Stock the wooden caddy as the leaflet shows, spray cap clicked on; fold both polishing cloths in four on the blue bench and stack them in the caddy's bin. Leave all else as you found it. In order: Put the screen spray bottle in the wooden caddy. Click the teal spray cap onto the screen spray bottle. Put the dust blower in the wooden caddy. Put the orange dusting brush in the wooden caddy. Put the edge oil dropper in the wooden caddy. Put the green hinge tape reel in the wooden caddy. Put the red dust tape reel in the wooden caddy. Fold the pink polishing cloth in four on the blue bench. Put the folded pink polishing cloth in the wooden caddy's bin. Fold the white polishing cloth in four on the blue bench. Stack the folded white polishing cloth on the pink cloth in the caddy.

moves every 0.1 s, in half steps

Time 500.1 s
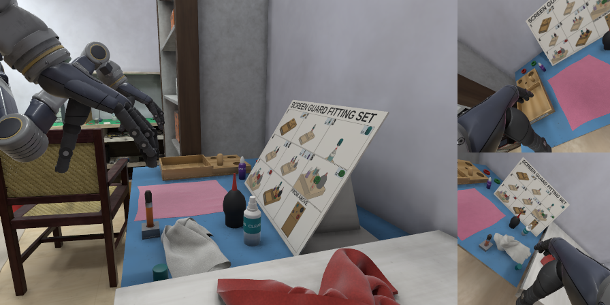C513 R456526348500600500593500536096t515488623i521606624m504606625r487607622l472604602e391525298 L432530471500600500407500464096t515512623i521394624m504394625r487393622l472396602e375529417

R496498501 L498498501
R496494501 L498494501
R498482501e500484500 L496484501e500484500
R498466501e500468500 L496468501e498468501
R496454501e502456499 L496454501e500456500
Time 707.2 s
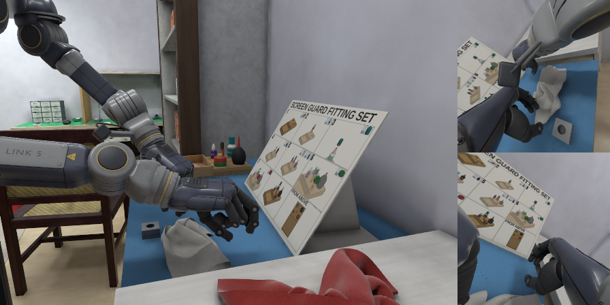C513 R503562364546588512589454500025t515527624i524567625m506567625r490540566l478539559e385520325 L470562390503600499410503543027t515474624i523432626m506432626r490460566l479461559e415517476

R477502470492498520500e503472472
R475498470492492520500e504466467
R474494473491490518500e503464465
R475492475491488516500e504462467
R474490479490486514500e502460470
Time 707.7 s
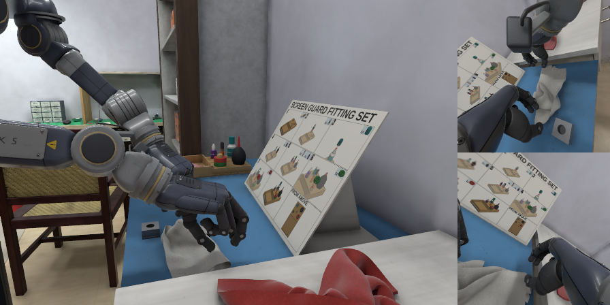C513 R496561355530595507595470511025t515527624i524567625m506567625r490540566l478539559e385512317 L470562390503600499410503543027t515474624i523432626m506432626r490460566l479461559e415517476

R473488484492486513500e504462473
R473488488494484513500e502464476
R474486492494484513500e503466478
R475486496495486510500e504466480
R478488499496486508500e502470482
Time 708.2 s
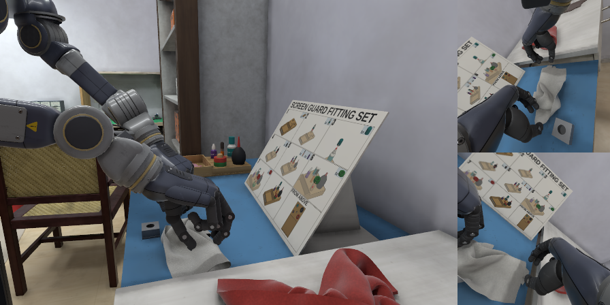C513 R489558352518598505595481526025t515527624i524567625m506567625r490540566l478539559e385502311 L470562390503600499410503543027t515474624i523432626m506432626r490460566l479461559e415517476

R478488499496486508500e503472484
R481488500498488507500e502476487
R484488501500490506500e503480491
R486490503499492504500
R488492502499494503500
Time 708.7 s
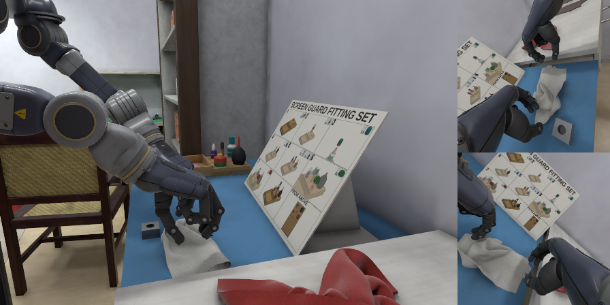C513 R485556352513599505593487535025t515527624i524567625m506567625r490540566l478539559e385496308 L470562390503600498410503543027t515474624i523432626m506432626r490460566l479461559e415517476

R492494501499494503500
R494494502
hold
hold
R498520501e506500500 L499506503
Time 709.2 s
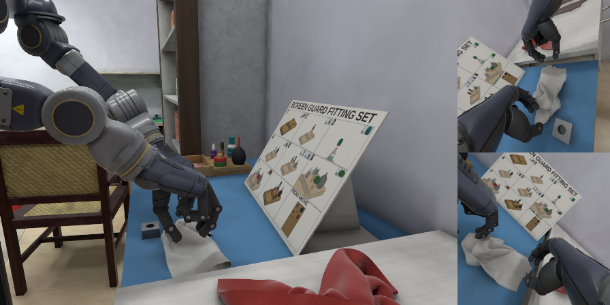C513 R484556352511599505592488538025t515527624i524567625m506567625r490540566l478539559e385494307 L470562390503600498410503543027t515474624i523432626m506432626r490460566l479461559e415517476

R496542501e514494497 L501514502
R496556501e523488494 L501526502
R498556501e523498499 L499534503
R499546503e514510504 L496532501
R497532503 L496526501
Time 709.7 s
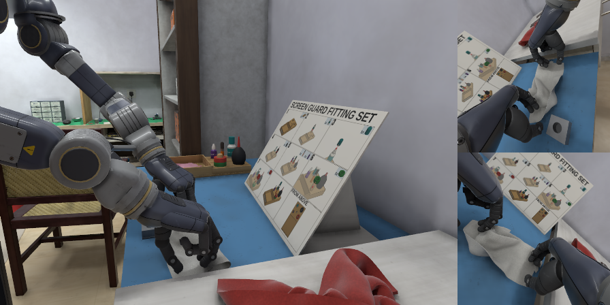C513 R484570352511599505592488538025t515527624i524567625m506567625r490540566l478539559e390494307 L471570390503600499410503543027t515474624i523432626m506432626r490460566l479461559e414518476

R496520501 L498518501
R498512501 L498512501
R499506503 L498506501
R498506501
L499502503
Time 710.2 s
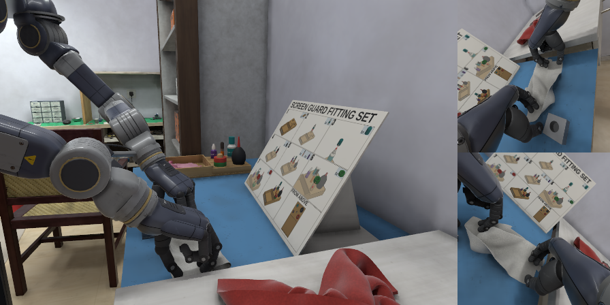C513 R484572352511599505592488538026t515526624i524567625m506567625r490540566l478539559e390495307 L470572390503600498410503543026t515474624i523433626m506432626r490460566l479461559e413519475

hold
hold
Rt501502500m500499500 L500500500t500498499i500502499m500502499
R501504502t501508499i500498500m500497499r500500499l501501499 L500498500t501493499i500505499m500504499r500500498l500500499
R501504502500500500500t501513497i499495499m500494498r500500497l501500497 Lt501488497i500506498m500506498r500500497l501500497
R501504504500500500500t501515496i499494499m500494498 L502498499t501491498i500504499m500504499r500500497
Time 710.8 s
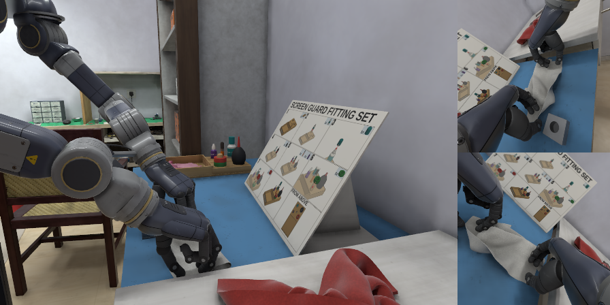C513 R484572352510599504592489538015t515533623i523564624m506563624r490540564l479539558e391495307 L471573390503600499410503543013t516466623i523438624m506437624r490460564l479461558e413519475

R503504503500500500500t501512497i499495499m500495499r500500497l501500497 Lt501491498i499505499m500504499r500500497l501499497
R501500502498500501500i500497499r500500497l501500497 L500498500t500494498m500503499r500500497l501500497
R499498503i500497500m500498500 Lt500495499i499504500m500503499r500500497
R499498504501500502500t500503500m500498500r500500497l500500498 L500496500t500496499m500503499r500500497l500500498
R501498502i500497500m500497500r500500497l500500498 Li500502500r500499497l500500498
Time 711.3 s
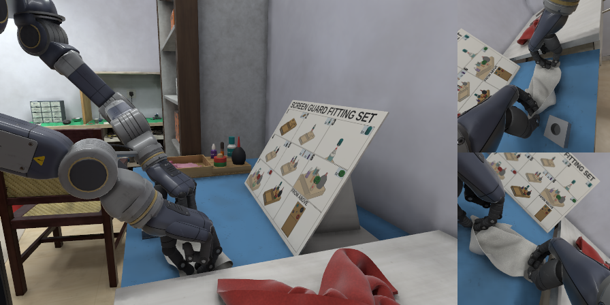C513 R485573353509600504592490538001t516543621i523558624m506558623r490540560l479539554e392496308 L472572390503600499410503543000t516457621i522443624m506442623r490460559l479461554e413519475

Rt500503499 Lt500497500i500503500m500503500
R501498502498500501500t500503499i500497499m500497499r500501498l500501498 L500500500i500503499r500499498l500499498
Rt500503499m500497499 Lt500497500i500503499m499503500
Ri500498500 L501498502t500496499i500504499r499499499
R499498503m500499500r499501499l500501499 Lm500503500r499499499l500499499
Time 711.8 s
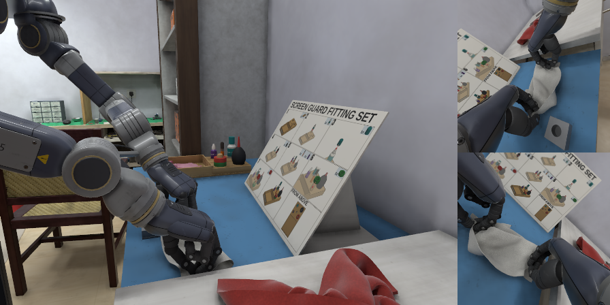C513 R486573353508600503592491538000t516545620i523556624m506555622r491541557l479540552e393496308 L472572390503600498410503543000t516456621i523444624m506445623r490459557l479460552e414518474

Rt500502500i500498500m500499500
Rr499501499 Lt500495499i499504499r500499499
Rt500503499i500497499m500498500r500502499l500501500 Li499505499m500503499r500498499l500499500
Rt500504499 Lt500494498
Ri499497499 Lt500494498m500504499
Rm500498499 Lt500493498i499506498
hold
Lt500492497m499504498
Ri500497499 Li499506498
R498496501
R498490501
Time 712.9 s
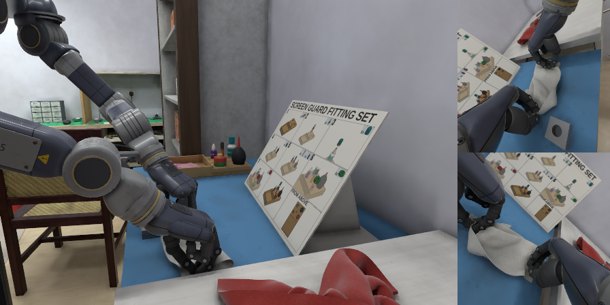C513 R486573353508600503592491538000t516546621i523555624m506554623r490543556l478542551e393496308 L472572390503600499410503543000t516456622i523445625m506447624r490457556l478458551e414518474

R498484501m500498500
R496478501t500497501i500502501m500503501r500499502l500499501
R493476504500496500500t499487503i500508502m500509502r500499504l500499503
R486476509501484497500t499482503i501511501m500512502r500498509l501498507
R478482510503472495500l501498507
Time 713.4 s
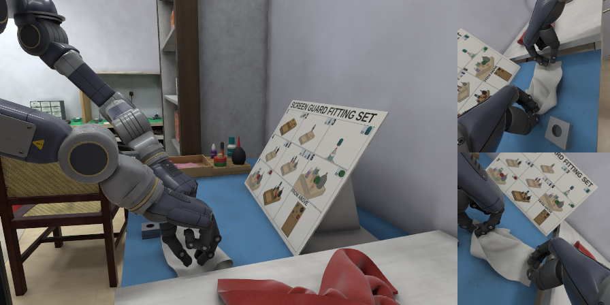C513 R484568354509600504590490543011t515535624i524562625m506561625r490541561l478540554e393490305 L472572390503600499410503543000t516456622i523446625m506447624r490457556l478458551e414518474

R473492509504470492500i500505500
R475502506506472492500m500502500r500500502
R479510507506474492500l500500501
R485514507506478492500
R493516504504486494500
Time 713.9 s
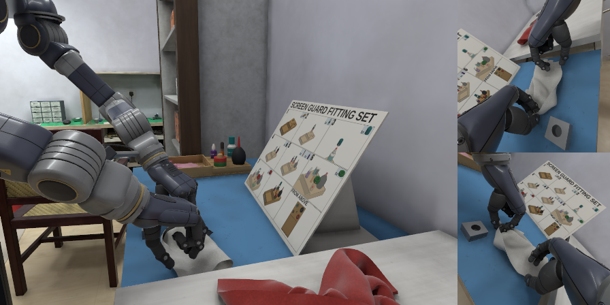C513 R479569356514598512575482563024t515527624i524566625m506566625r490541566l479539559e386495307 L472572390503600499410503543000t516456622i523446625m506447624r490457556l478458551e414518474

R497516503503496497500
R499510503
R501504504e512498498
R504502507497500503500e527486491
R507500508496500506500
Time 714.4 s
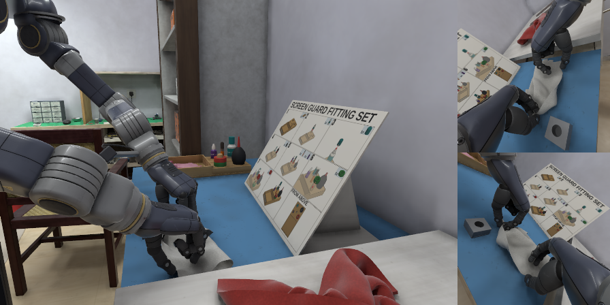C513 R480572356514598513574481564025t515527624i524566625m506567625r490541566l479539560e387497308 L472572390503600499410503543000t516456622i523446625m506447624r490457556l478458551e414519474

hold
R499500503498500501500
Rt500501500
R498498501
Rt500497500i500503500m500503500
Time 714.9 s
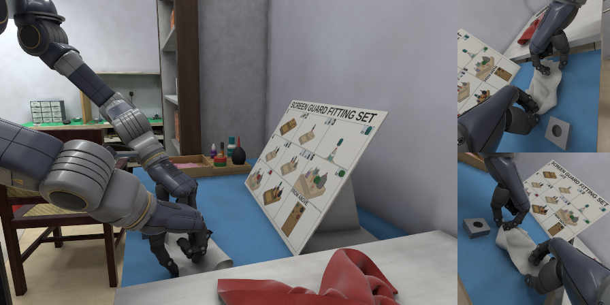C513 R480572357513599511574483565024t515528624i524567625m506567625r490541566l479539560e390495307 L472572390503600499410503543000t516456622i523446625m506447624r490457556l478458551e414519474

R501494497499506503500
R503490495495514504500
R502494489494522506500
R504500486494526508500
R505504490492522513500e573426490
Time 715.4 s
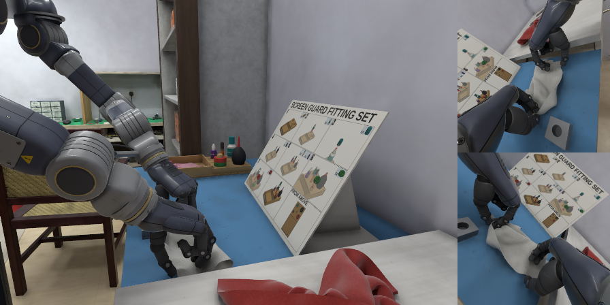C513 R482571354508600505585491552030t515524624i524569625m506569625r490541566l479539560e397484304 L472572390503600499410503543000t516456622i523446625m506447624r490457556l478458551e414519474

R505506496491514516500e565448499
R504506501495508510500
R498506501
hold
hold
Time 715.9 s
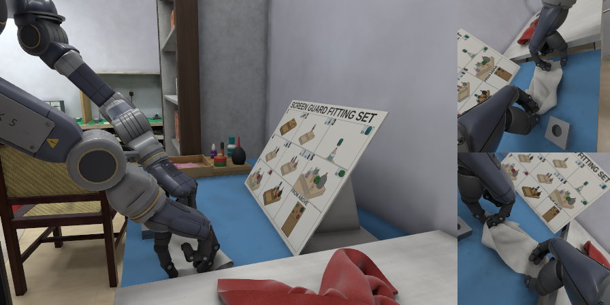C513 R482573353502600501588498548029t515525624i524569625m506570625r490541566l479539560e405478304 L472572390503600499410503543000t516456622i523446625m506447624r490457556l478458551e414518474

hold
R499502503499500503500
R499502503497500503500 L498498501
R499502503t501505500i500498500m500498500l500500499
R499502503t501509498i500496499m500496499r500500497l501500497
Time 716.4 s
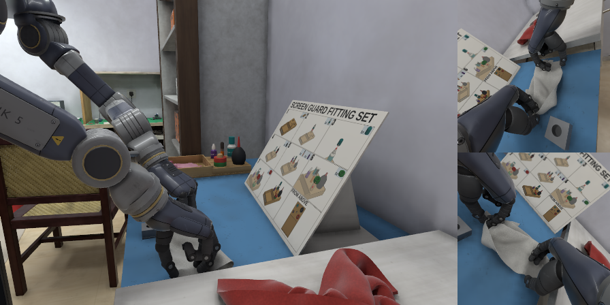C513 R483573353500600500588500548027t515526624i524568625m506568625r490541566l478539559e406478304 L472572390503600498410503543000t516456622i523446625m506447624r490457556l478458551e414518474

R501502504t501514497i499494499m500494498
R501502504t501512497i499493499m500494498r500500497l501501497
R501502504m500496499r500500497l501501497
R501502502t500504499i500495499m500497500
R501502502500500500500t500503499i500495499m500497500r500500497l500500498
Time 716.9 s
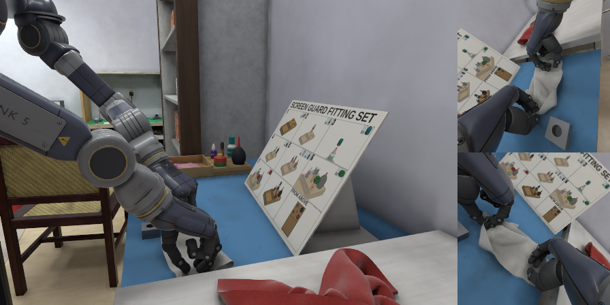C513 R484573354500600500588500548006t516540621i523562624m506561623r490541561l479540554e407479304 L472572390503600498410503543000t516456622i523446625m506447624r490457556l478458551e414518474

Rt500503500m500497500r500500497l500500498
R499502503t500503500l500500498
R501500502501500497500i500496500m500498500r500501497l500501498
R501500502t500503499i500496499m500497499
R501500502501502497500i500496499
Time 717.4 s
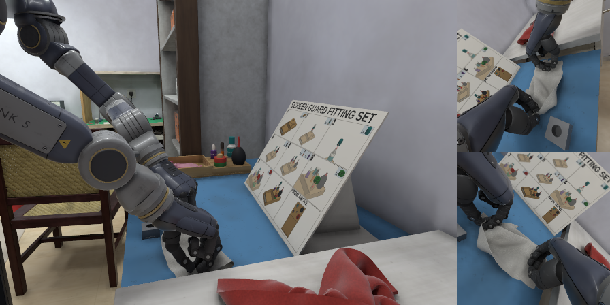C513 R485573355502600501588498548000t516544620i523558624m506557623r490541557l479541552e408479304 L472572390503600499410503543000t516456622i523446625m506447624r490457556l478458551e414518474

R501500504503500495500t500503499m500497499r499501499l500501499
Rt499493504i500501502m500500503r500499509l500498508
Rt499493504i500501502
Rt499495503i501501502m500499502
Rt499499502i501498501m500497501
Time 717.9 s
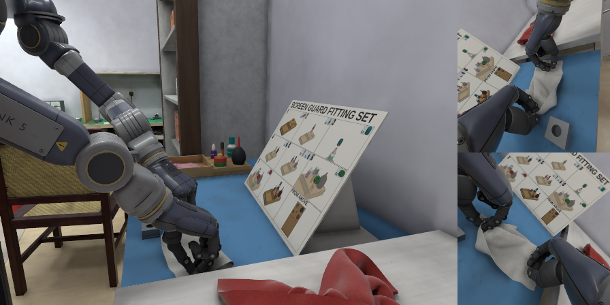C513 R485573355504600502588495548000t516541623i524556625m506555625r490540566l479539559e407480304 L472572390503600498410503543000t516456622i523446625m506447624r490457556l478458551e414518474

R498498501t499500502i500497501m500496501
Rt499501501i500496500m500496500
Rt499504501i500494500m500495500
Rt499504500i500494499m500495500
Rt499505500i500494499
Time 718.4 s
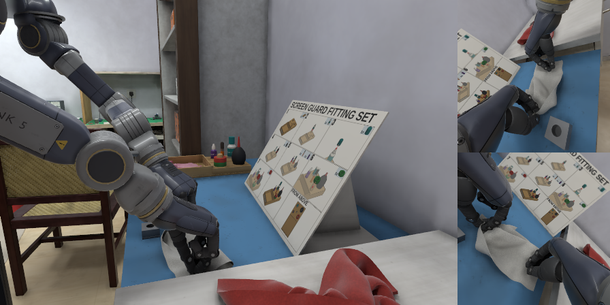C513 R485572355504600502588495548000t516543626i525552626m506550626r490540566l478539560e407480304 L472572390503600498410503543000t516456622i523446625m506447624r490457556l478458551e414518474

Rt500508497i498494498m500495498
Rt500514495i497492497m499493496r500500497l501501498
R496504501t501519493i496490496m499491495
R496508501500502500500l501500497
R498510501r500500497l500500497
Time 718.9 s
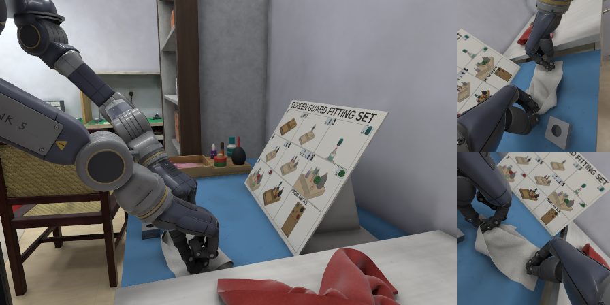C513 R485572355504600502588495547000t516543625i524549625m508548625r490540563l479540557e407480304 L472572390503600498410503543000t516456622i523446625m506447624r490457556l478458551e414518474

hold
Rr500500497l500500498
Rr500500497l500501498
Rl501501498
Rr499501497l500501498
Rl500501498
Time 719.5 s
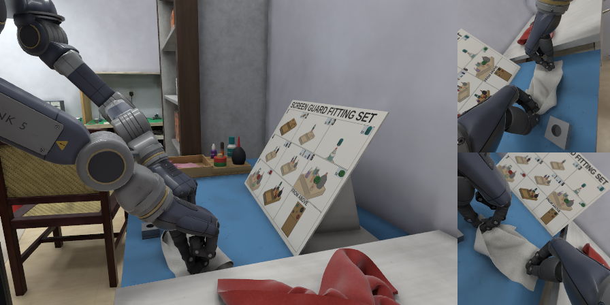C513 R486572355504600502588495547000t516543626i524549625m508547625r490541558l479541553e407480304 L472572390503600498410503543000t516456622i523446625m506447624r490457556l478458551e414518474

hold
Rr500501499l500501499
Rl500501499
Rr500502499
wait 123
R496504501t500515495i499495498m498496497r500500501l501499501
R497496503501498497500t499500499i501506501m499507500r500500503l500499501
R501480510505492490500t499485500i500518501m501520502r500498507l501497505e491496497
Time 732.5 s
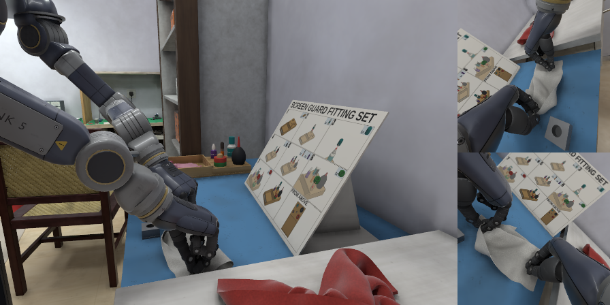C513 R486572355505600503587494548000t516543625i524551626m506550625r490543558l478541552e407480304 L472572390503600499410503543000t516456622i523446625m506447624r490457556l478458551e414518474

R501464516509486484500t499481499i500521500m500518501r500498508l500498505e473502494
R472464518513482481500t499481499m500517500r500498506e422542499
R444472521513478481500t500489499i500509499r500499503l500500502e381576510
R444484521511480484500r500500502l501500502e402562516
R456494521508484487500r500500501e457510504
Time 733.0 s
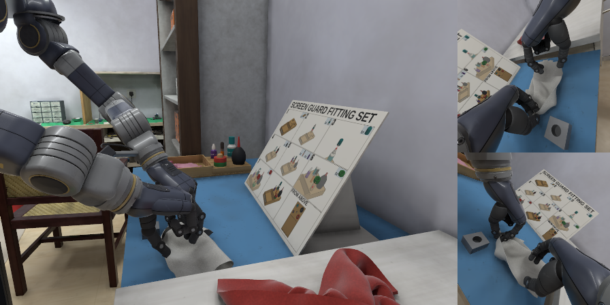C513 R478565360519597515577476559033t515523624i524571626m507571625r490540565l478539557e386490305 L472572390503600499410503543000t516456622i523446625m506447624r490457556l478458551e414518474

R461500522507484489500l500500502e493474492
R464508518508484491500e504474492
R469518515509484490500l500500501e506492498
R479524511508488491500e505510503
R490526508504494494500
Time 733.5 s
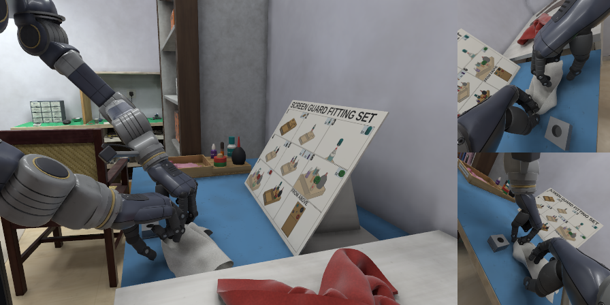C513 R470569365525593525565464567034t515522624i524571626m507571625r490540566l479539559e385486304 L472572390503600499410503543000t516456622i523446625m506447624r490457556l478458551e414518474

R501522508
R512512511
R522508514e521518506
R529510516t499502500e520526508
R529510511e514528510
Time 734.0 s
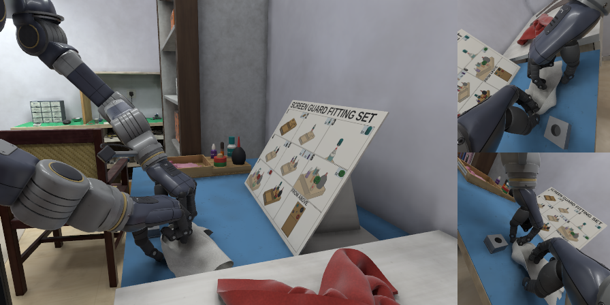C513 R474570367524594526565465567036t517520624i524571626m507571625r490540566l479539559e389490305 L472572390503600499410503543000t516456622i523446625m506447624r490457556l478458551e414518474

R524510496t498503500e505524509
R515508489t496503500e498520507
R509508490t494503500e494518506
Rt493500501
Rt492499501
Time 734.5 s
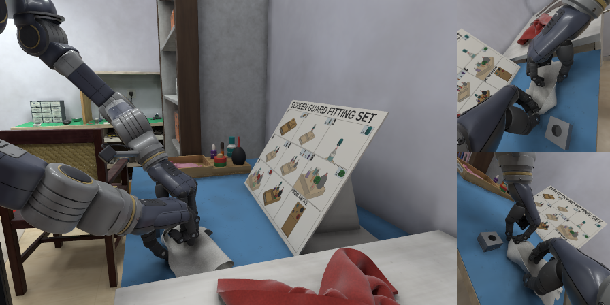C513 R476571366524593526565464567030t519526624i524571626m507571625r490540566l479539559e390492306 L472572390503600498410503543000t516456622i523446625m506447624r490457556l478458551e414518474

Rt492497501
R502502499t491496500
R504498499t491495500
R506496494t493494500e497506503
R511496488498502501500t496494500e497508503
